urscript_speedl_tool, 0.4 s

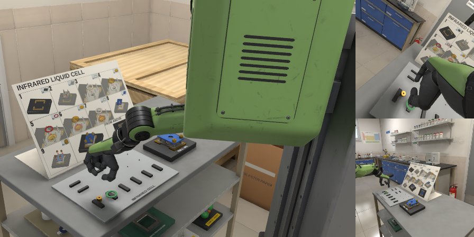R -171 579 821, -5 100 -5, -85 -2 53, 8, tips 17 31 107, 18 64 108, 7 43 74, -10 40 66. Base. Camera 658, 3 42 91, 100 -7 0

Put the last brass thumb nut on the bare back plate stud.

speedl(in_tool([0.006, 0.000, 0.001, 0.00, 0.02, -0.02]), a=5)
rq_move(235)
set_thumb([0.000, 0.000, 0.000])
set_index([0.000, 0.000, 0.000])
set_middle([0.000, 0.000, 0.000])
set_ring([0.000, 0.000, 0.000])
set_base([0.000, 0.000, 0.000])
